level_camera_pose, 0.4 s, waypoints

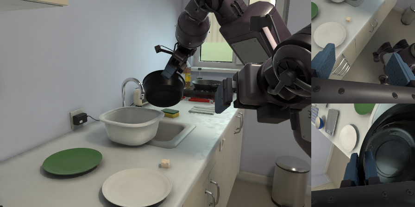R 41 144 1017, -55 63 -54, -20 53 82, 11. L 163 110 422, -7 52 85, 100 9 2, 94. Camera 430, 0 25 97, 100 0 0
R510536504445563446480553582011 L541527356493552585600509502094

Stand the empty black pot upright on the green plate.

R504540492454571446445526579000
